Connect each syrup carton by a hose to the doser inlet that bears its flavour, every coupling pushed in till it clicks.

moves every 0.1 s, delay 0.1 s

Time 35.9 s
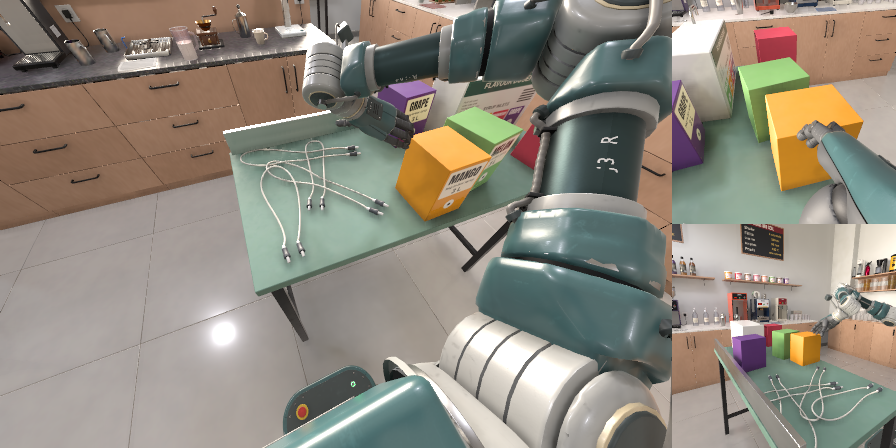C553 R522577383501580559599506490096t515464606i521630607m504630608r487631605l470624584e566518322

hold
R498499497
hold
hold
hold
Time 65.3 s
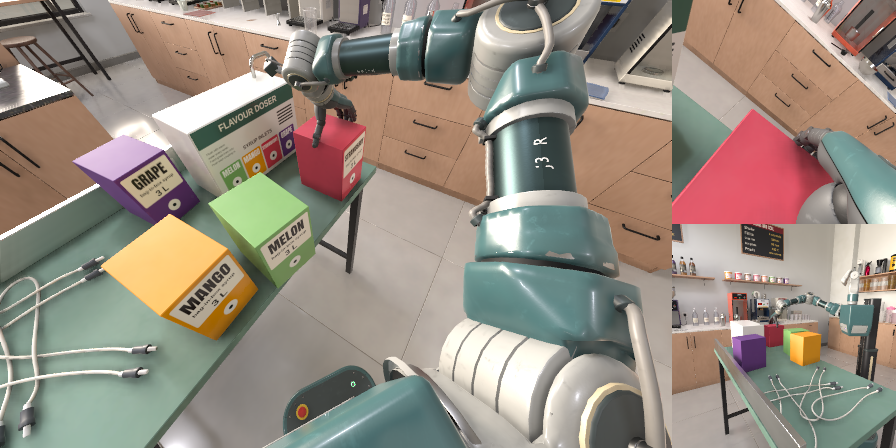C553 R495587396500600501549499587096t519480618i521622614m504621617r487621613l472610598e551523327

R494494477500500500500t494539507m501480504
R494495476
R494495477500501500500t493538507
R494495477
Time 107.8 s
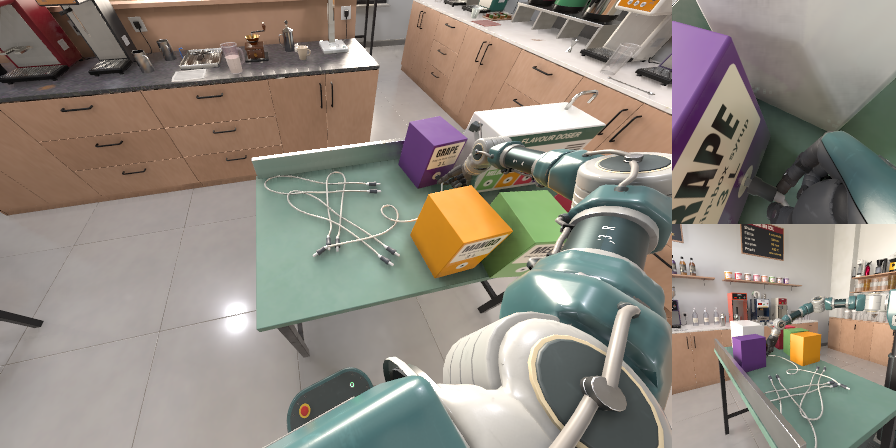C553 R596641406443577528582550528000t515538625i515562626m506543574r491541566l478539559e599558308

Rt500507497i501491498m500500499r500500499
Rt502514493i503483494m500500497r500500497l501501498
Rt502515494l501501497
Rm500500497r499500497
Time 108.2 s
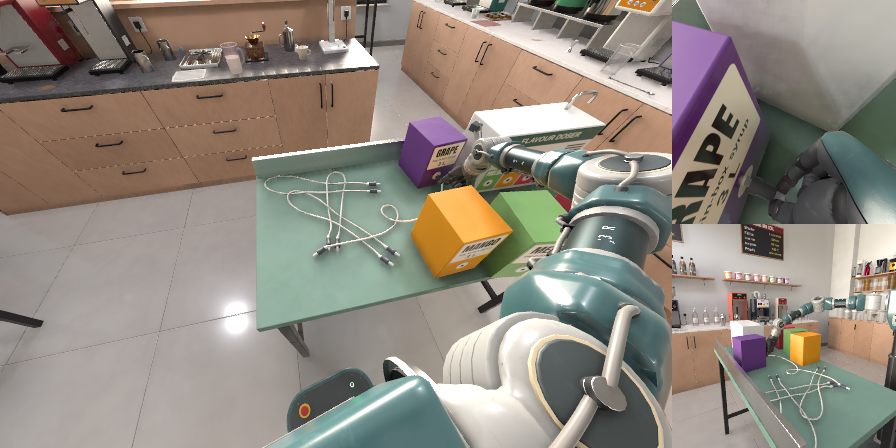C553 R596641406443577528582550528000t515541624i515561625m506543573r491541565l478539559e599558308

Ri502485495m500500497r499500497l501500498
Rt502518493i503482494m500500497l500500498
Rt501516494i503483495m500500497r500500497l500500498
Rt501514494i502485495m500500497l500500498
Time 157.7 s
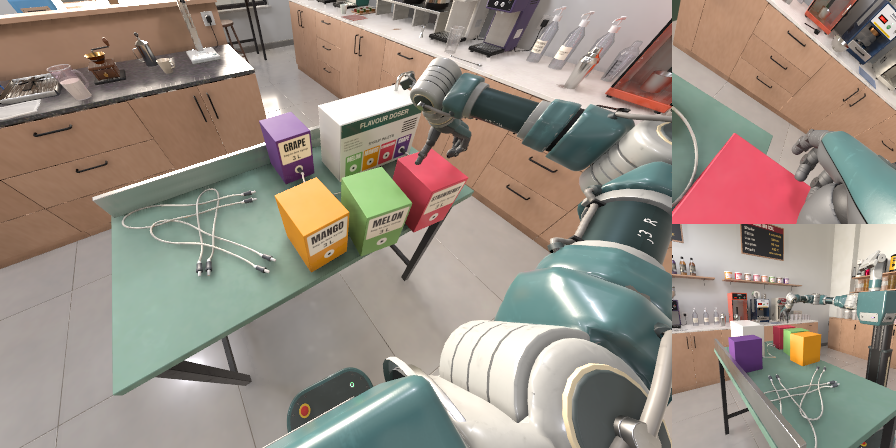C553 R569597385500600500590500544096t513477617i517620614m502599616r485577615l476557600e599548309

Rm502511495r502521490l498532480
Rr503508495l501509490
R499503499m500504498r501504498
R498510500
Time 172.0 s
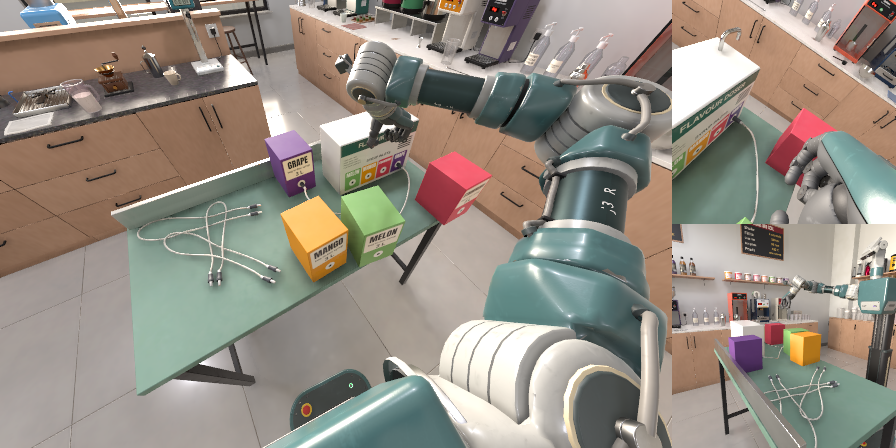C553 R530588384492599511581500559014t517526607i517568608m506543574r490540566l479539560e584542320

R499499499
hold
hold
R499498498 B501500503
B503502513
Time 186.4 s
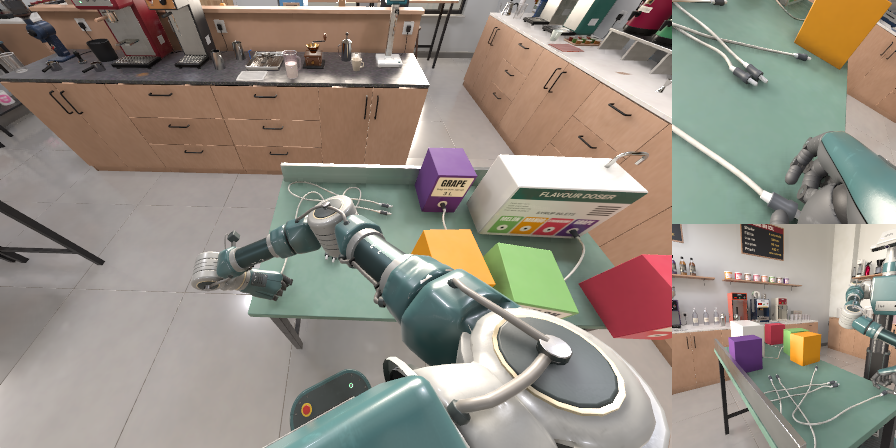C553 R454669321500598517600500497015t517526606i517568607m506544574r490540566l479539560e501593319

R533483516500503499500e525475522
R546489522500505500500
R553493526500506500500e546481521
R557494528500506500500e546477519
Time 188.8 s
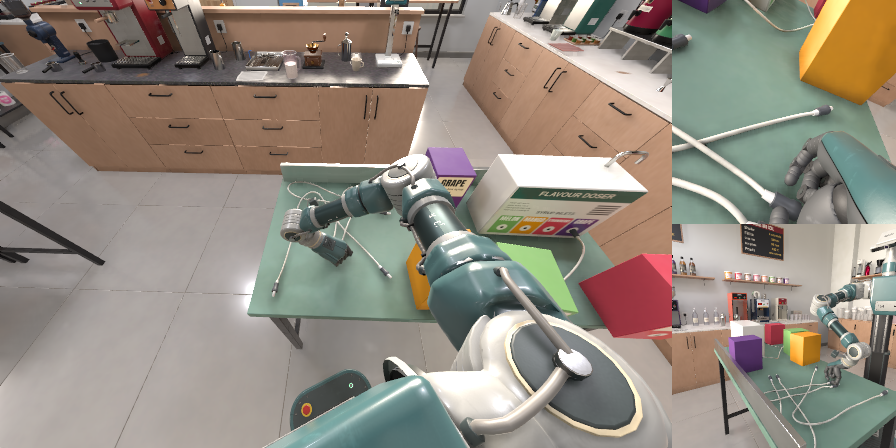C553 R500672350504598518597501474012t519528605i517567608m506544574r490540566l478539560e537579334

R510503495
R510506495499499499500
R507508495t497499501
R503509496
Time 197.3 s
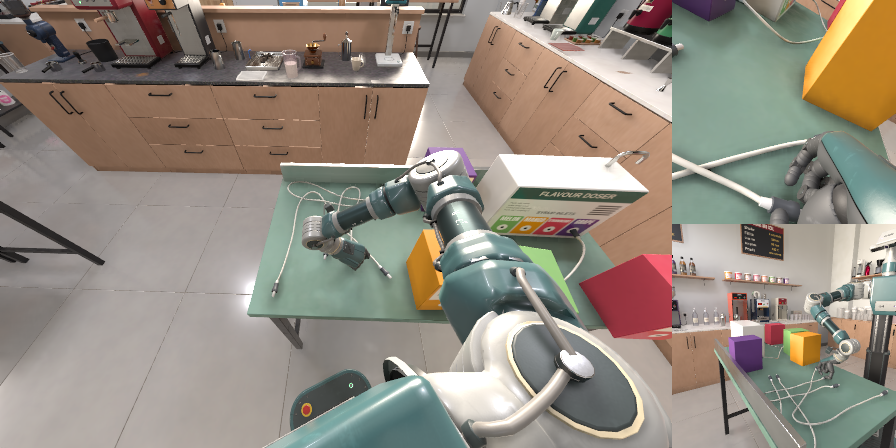C553 R513672346502599517599501484013t517527607i518567607m507544573r490540564l479539558e550576333

R495504500501487499500
R495505499500487499500
R496505499500491500500
R498505499
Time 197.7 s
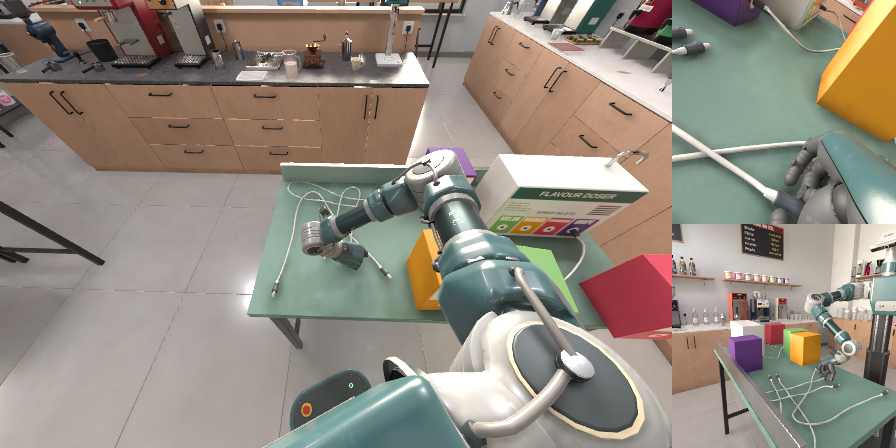C553 R512673346500598517600500500013t517527607i518567607m507544574r490540566l479539560e548576333

hold
R500502499m499500501
hold
Rm499500502
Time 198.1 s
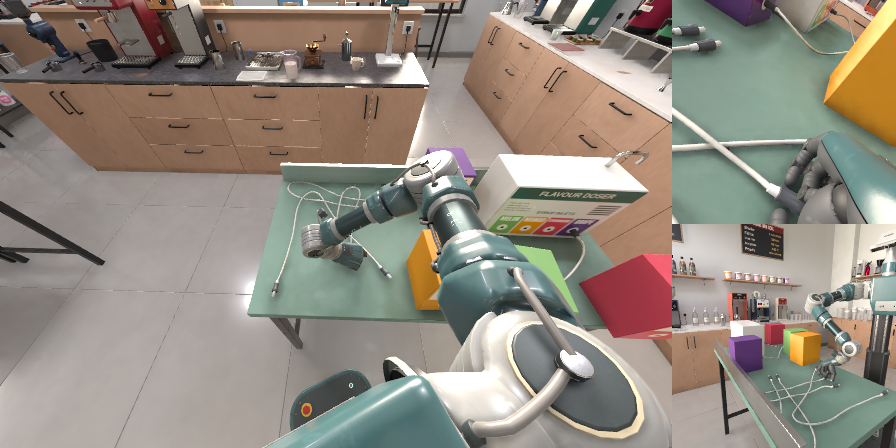C553 R511674347499598517600500504013t517527607i518567607m507544573r490540566l479539560e548577333

hold
Rm500500503
Rt500502500i500499500
Rt500502499m500500501
R500502498t500505498i500496498m500500499r500500498l500501498
Rt501507497i501493497m500500497r500500497l501500497
Rt501508497i501493497m500500497l501500497
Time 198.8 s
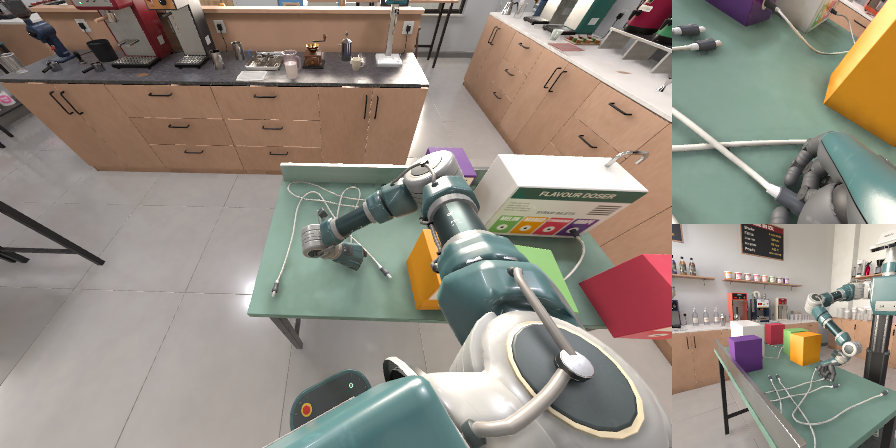C553 R511674347499598517600500504010t517529606i518566607m506543572r490540565l479539559e548577333

R499501499i501494498m500500497r500500497l501501497
Rt500505499m500500497r500500497l501500497
Ri500496500m500500497l500500498
Rt500505498i500495499m500500497r500500497l500500498
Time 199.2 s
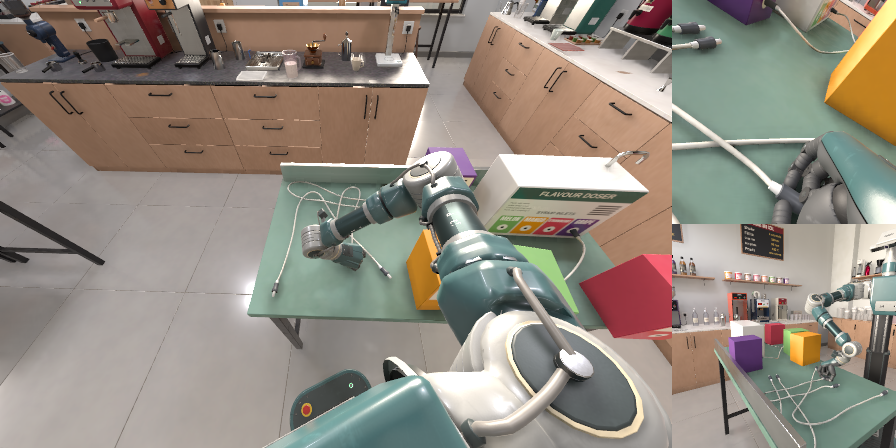C553 R511675347499598517600500504002t518535604i518560605m506543568r490540562l479540555e548577333

Rt501506498i501494499m501500497l500500498
Ri501493498r500501497
Rm500501498l500501498
Rt500507498
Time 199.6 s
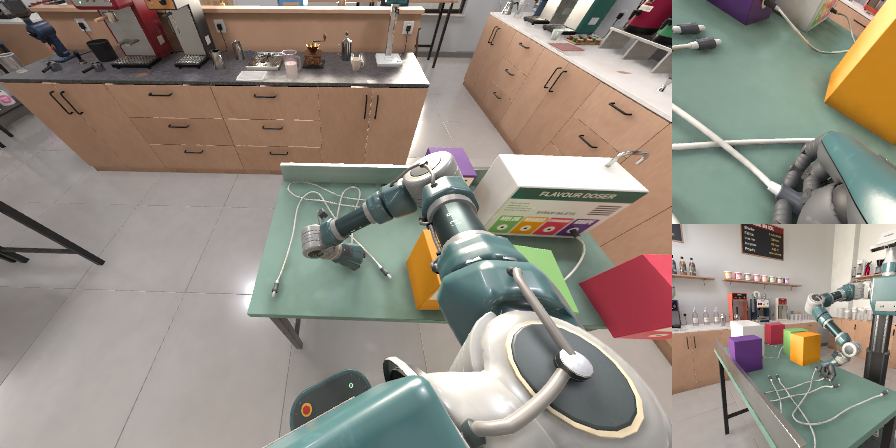C553 R511675347499598517600500503002t518535605i518560606m507543564r491540559l479540553e548577333

Rt500508497i501493497r499501499
R500496499t501509496i502491496m500501499r499501499l500501499
R500490499t501510496
R503481503500499500500r500501499
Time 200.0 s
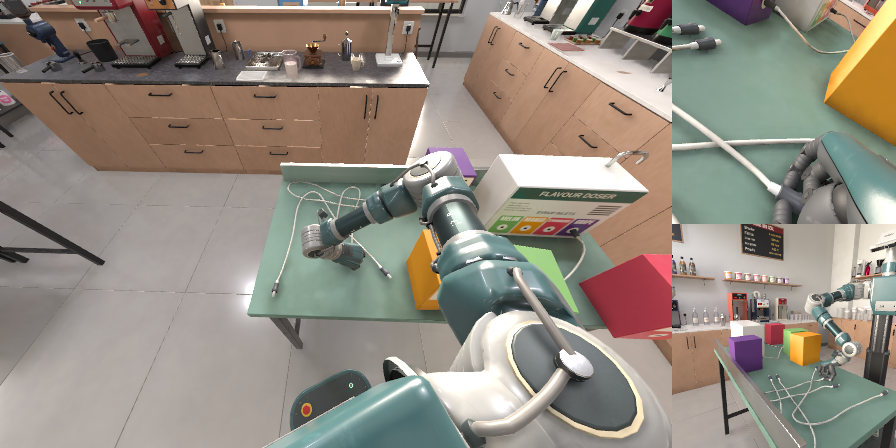C553 R511674347499598517600500503002t518535605i518560607m506545563r490542557l479541552e548577333

R507473507500498500500r500502499
R515469515500497500500
R523470522500494500500e525472499
R532479526500490500500e531476495
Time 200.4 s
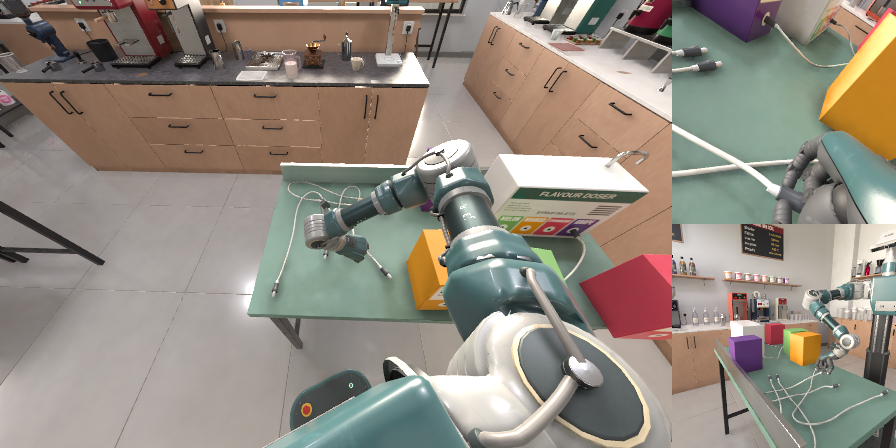C553 R515665350499599517600500506002t517536605i519560607m506545562r490543556l478541551e554570333

R537490527501486500500e537486490
R542502526501481500500e543499484
R544510525501477500500e545502480
R544514523501477500500e544505477
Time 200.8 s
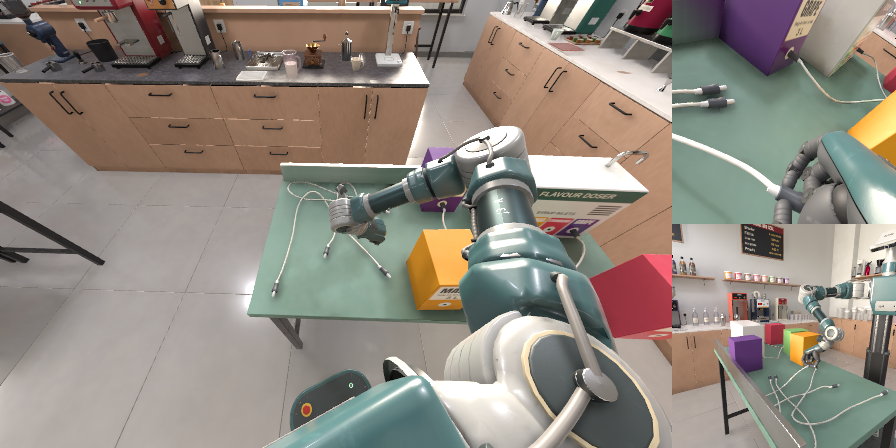C553 R529660362495598517597500525002t517536605i519560607m506545562r490543556l478541551e569563330

R541514522501478500500e538506477
R532510517501482500500e528501482
R522506512501488500500e516499489
R510503505500494500500
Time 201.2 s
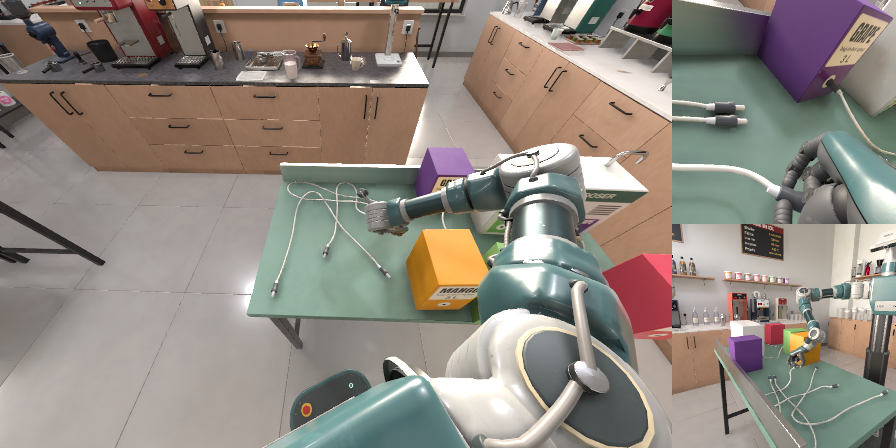C553 R546666371491598515585500553002t517536605i519560607m506545562r490543556l478541551e584565321

R504501501
hold
R500499499501500500500
hold
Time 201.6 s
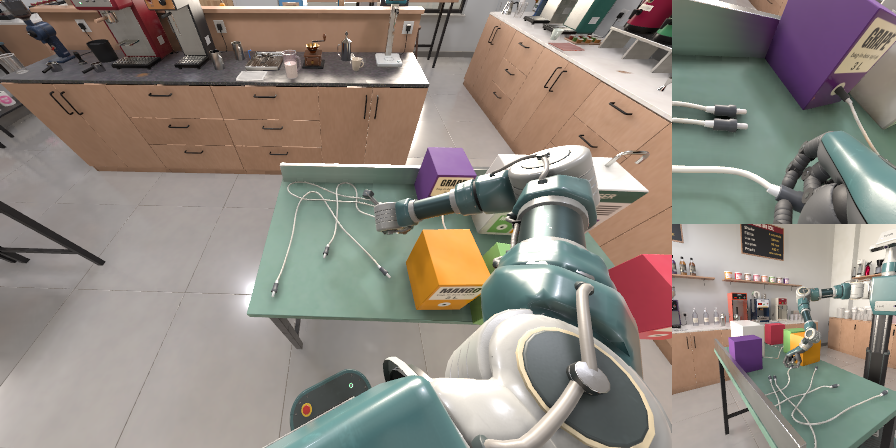C553 R549667373490599514581500558002t517536605i519560607m506545562r490543556l478541551e586565320

hold
R500499495500501500500
R502498490500502500500t503509496i501490495
R505498483500503500500
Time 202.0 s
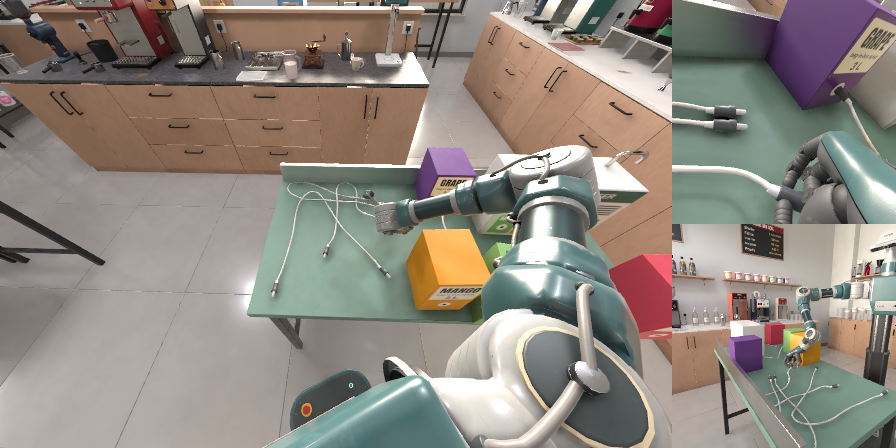C553 R549667372490598514582500558002t517536605i519560607m506545562r490543556l478541551e586565319

R507498477500504500500
R509497474500504499500
R508497475500504499500e515504487
R507498481500504500500
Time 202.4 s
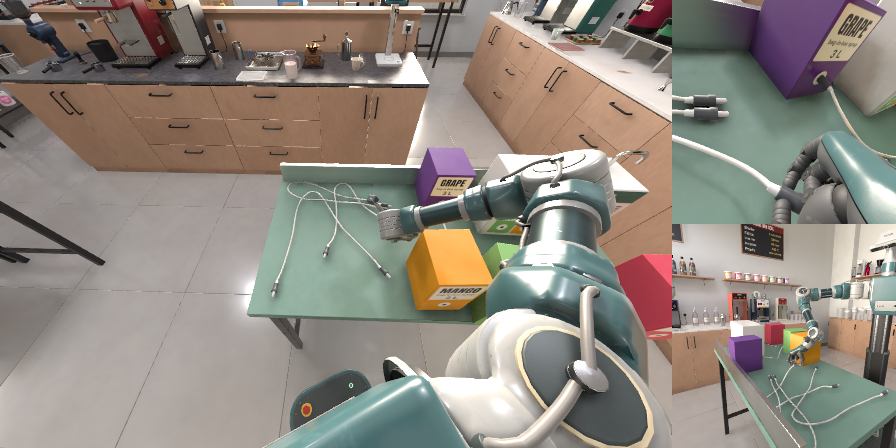C553 R552666364491598515584500554002t518535606i518559607m506545562r490543556l478541551e590564316

R505498487
R502498493500501500500
hold
hold
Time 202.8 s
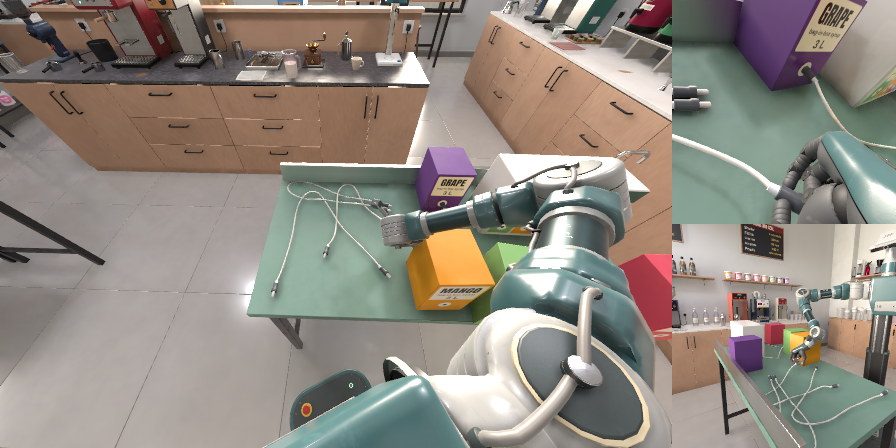C553 R554665359491599515586500551002t518535606i518559607m506545562r490543556l478542551e594565313

hold
R497501499501502500500
R493504502501504500500
R488509505501506500500
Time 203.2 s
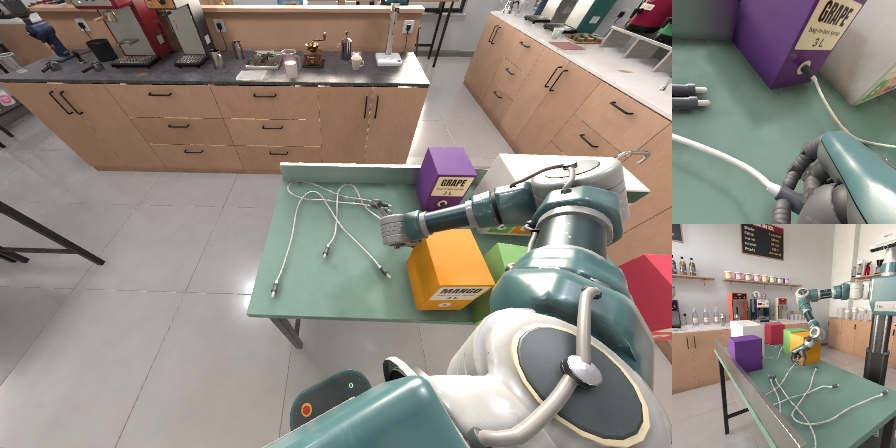C553 R553666359492599514587500549002t518535606i518559607m506545562r490543556l478541551e593565314

R485512508502507500500
R484514509501508500500
R485513508501508500500
R488510505501507500500
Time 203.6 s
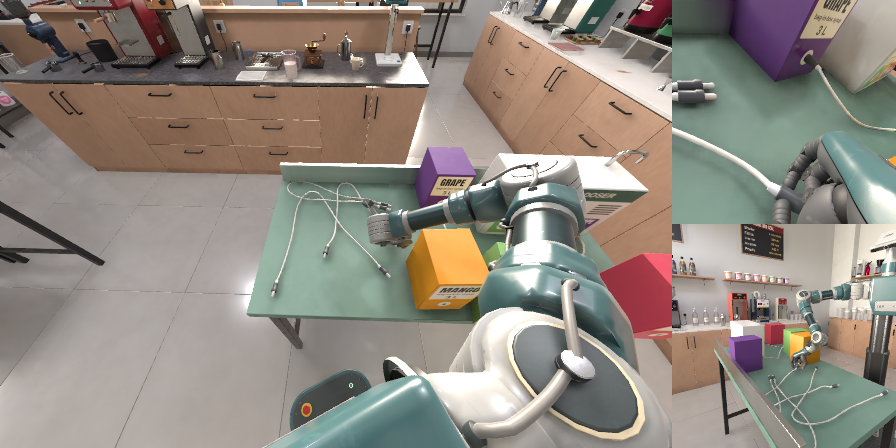C553 R548671363493598516592500540002t518535606i518559607m506545562r490543556l478541551e585569320

R492506502500505500500t501507497i501493496
R496502500t500502499i500497499
Rt500499500i500501500
Rt500499500i500501500
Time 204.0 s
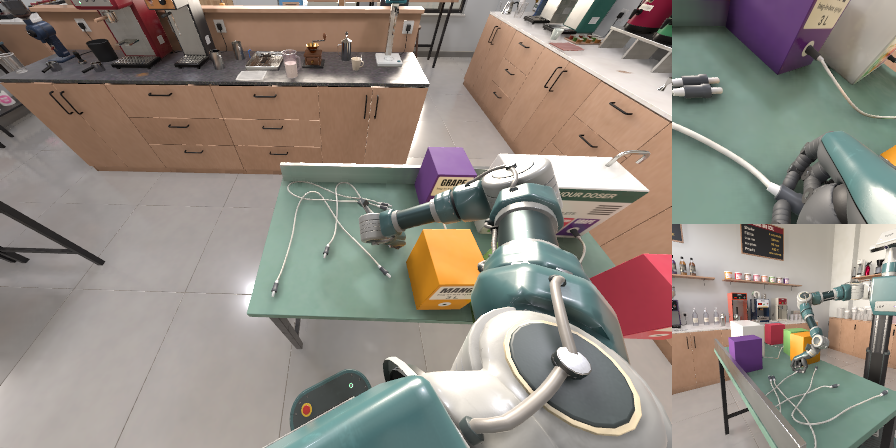C553 R545673364494598516594500534003t518534606i518560607m506545562r490543556l478541551e580572323

Rt500498500i500502500
Rt500497501i500502500
Rt500494500i499505500m500499502r500499501l500499501
Rt499493501i499506500m500499506r500500503l501498503
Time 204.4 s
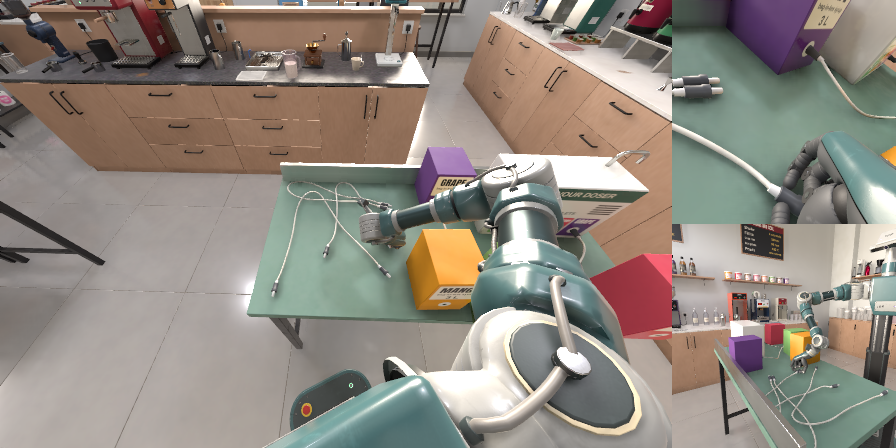C553 R545673364494598516594500535007t518532606i518563607m506545562r490543556l478541551e580572323

Rr500499505l500498505
Rt499497500m500500506r500497505
Rm500500506r500498506
Rr500500503l501500502
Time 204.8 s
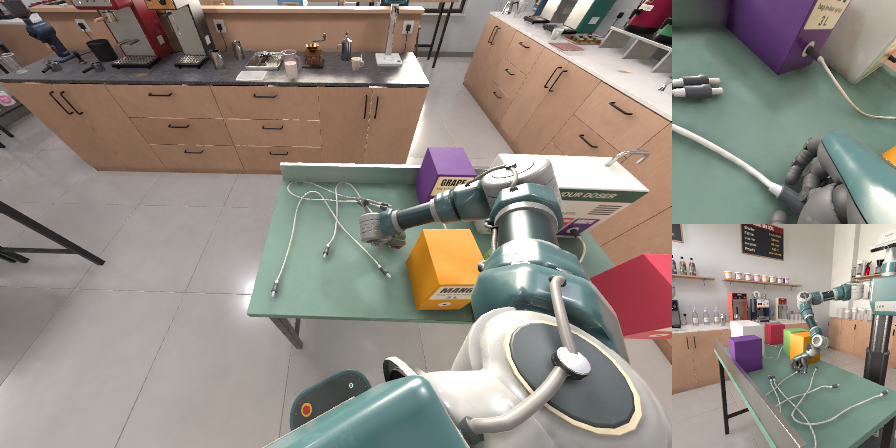C553 R545673364494598516594500535016t517525607i517568607m506544569r490541561l478539556e580572323

Rm500500504r500500503
Rr500500502l501500502
Rl500500502
R499499499l500500502
R500495500t500503499i500498499m500500499l500500501
R500489499t500501500i500500501m500499500l500500501
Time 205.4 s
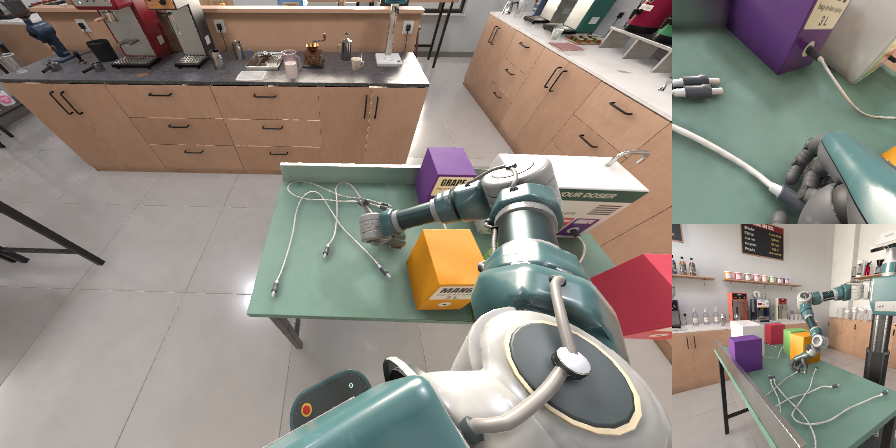C553 R545673364494598516594500535016t517525606i517568607m506544574r490541565l479539559e580572323

R499480496501499500500t500503499i500498499m500500499
R497475490501498500500t500499501i500500501m500500501
R495474477500495500500
R492477462500491500500
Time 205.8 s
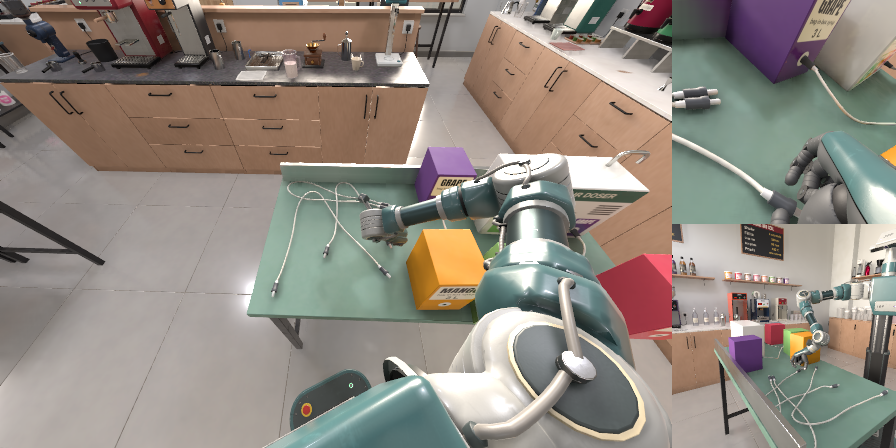C553 R545666363494598517593500536013t517527606i517567607m506544573r490541566l478539559e583569321

R490483449500490500500
R489491442500492500500e509500493
R490502443e500506499
R491510451500500500500e493513503
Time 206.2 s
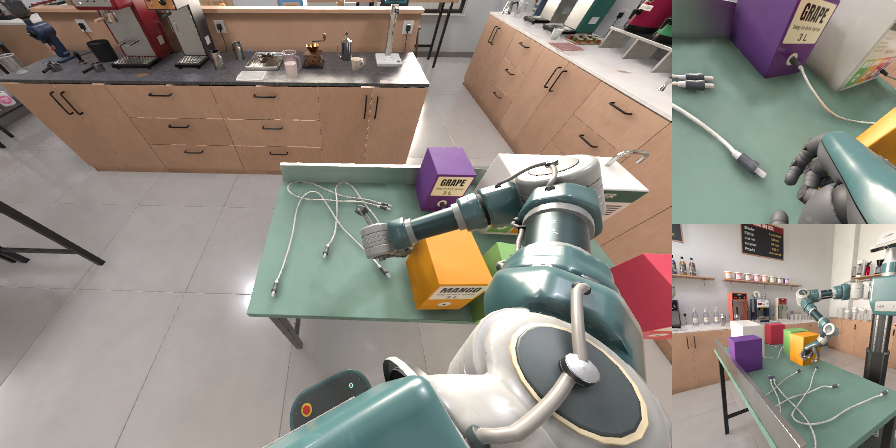C553 R541659344492598516588500547014t517526607i517567608m506544574r490541566l478539560e589567317

R494512467e493513503
R496510481e496509502
R499505491500501500500e498503501
hold
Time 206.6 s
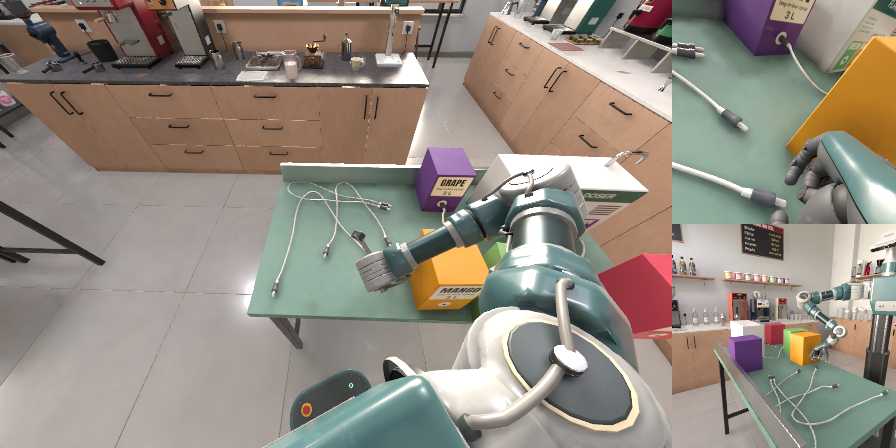C553 R539664330492598516588500547014t517526607i517567608m506544574r490541566l478539560e586572319

R499500499
hold
R499500500500499500500t500501500i500499500
R499503503499495500500
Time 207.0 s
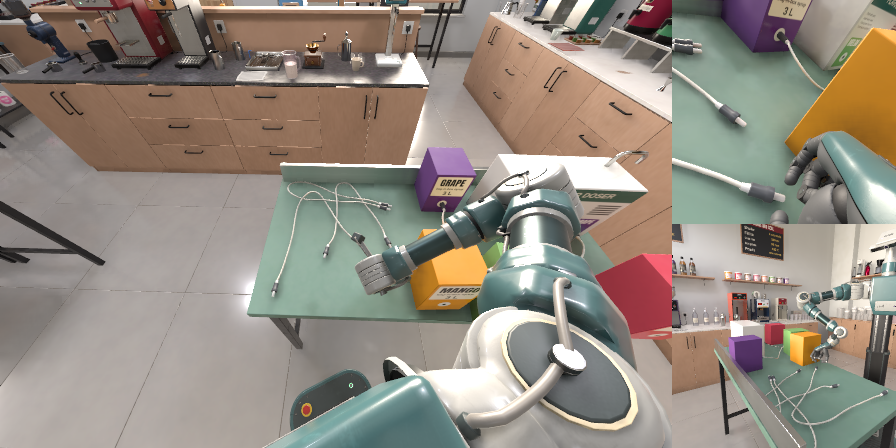C553 R539665329492598516589500546014t517526607i517567608m506544574r490541566l478539560e585572319

R498507508499491500500
R497512512500487500500
R496515513500486500500
R497517508500490500500
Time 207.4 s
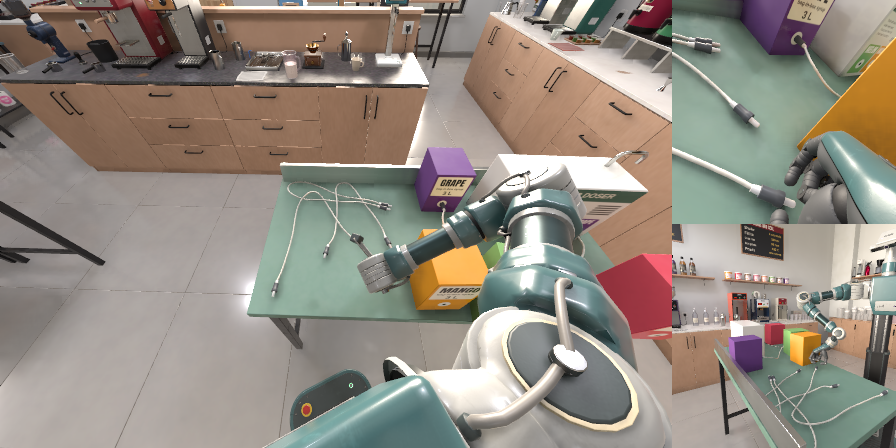C553 R538668332490598514583500556013t517527607i517567608m506544574r490541566l478539560e586572319

R498516503
R499512499
R500506498500500500500
R500502498
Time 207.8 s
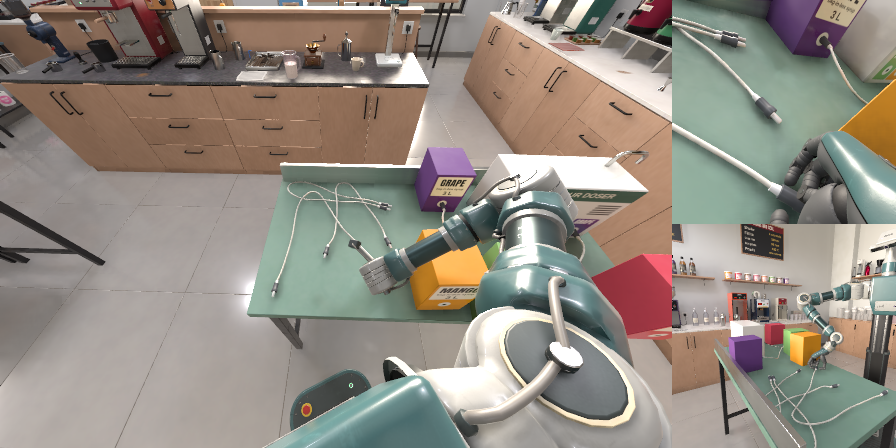C553 R537674335489599513577500563013t517527607i517567608m506544574r490541566l478539560e584574320

hold
hold
hold
R499502498t500501499i500499499
Rt500503498i500496498m500500499r500500499l501500499
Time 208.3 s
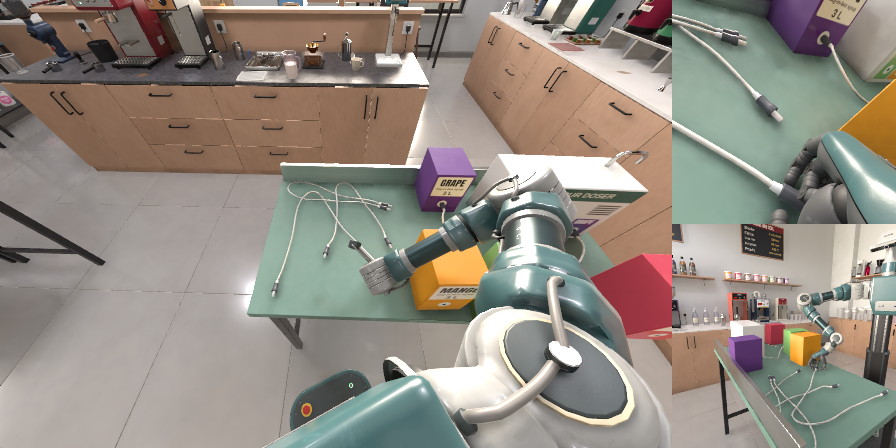C553 R537674335489599513577500564013t517527607i517567608m506544573r490541566l478539560e584575320

Rt501506498i501494498m500500497r500500497l501500497
R500502499t501508497i501492497m500500497
Rm500500497r500500497
Rt501505498i501494498m500500497r500500497l501500498
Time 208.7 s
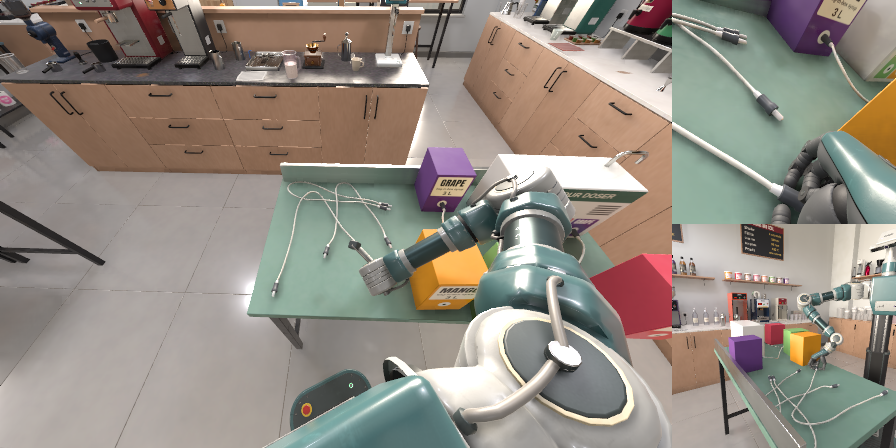C553 R537675335489599513577500564005t518532605i518561606m507544570r490541563l479539557e584575320

Rt501504499m500500497l501500498
Rt500505499i501495499m500500497r500500497l500500498
Rm500500497r500500497l500500498
Rt499502500i500497500m500500497l500500498
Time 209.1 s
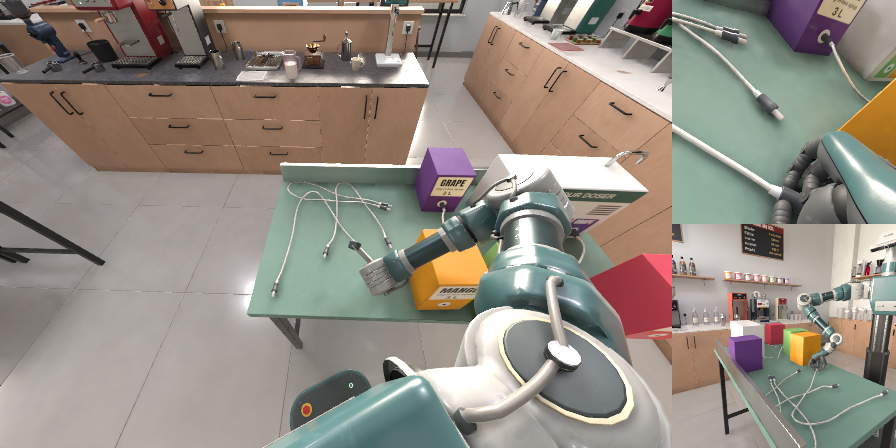C553 R537675335489599513577500563002t518534604i518560606m507544566r490540560l479539555e583575320

Rt500501500i500498500m500501498r500501498l500501498
hold
R500499499t500502500i501496499m500501500l500501499
R499495499t500502499r499501499l500501499
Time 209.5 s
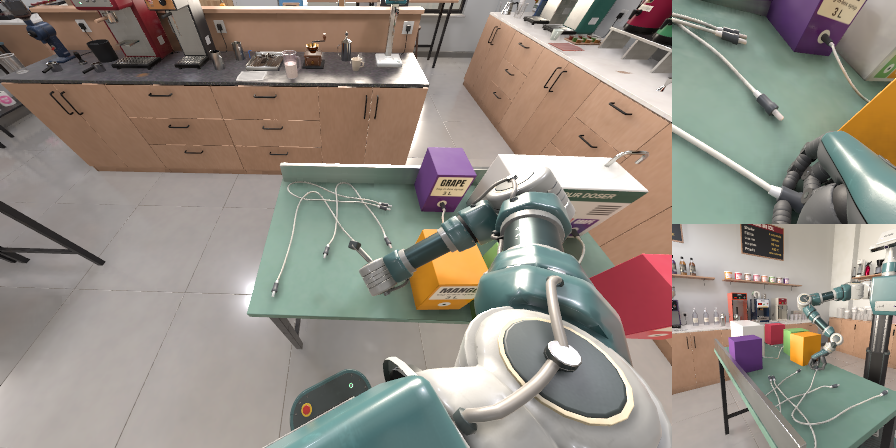C553 R537675335489599513577500563003t518534605i518560607m507544563r490541558l479540552e584575320

R498489499t500504499i501495498
R493479498500503500500l500501499
R487471497500508500500m500500499r500501499
R477465495501514500500
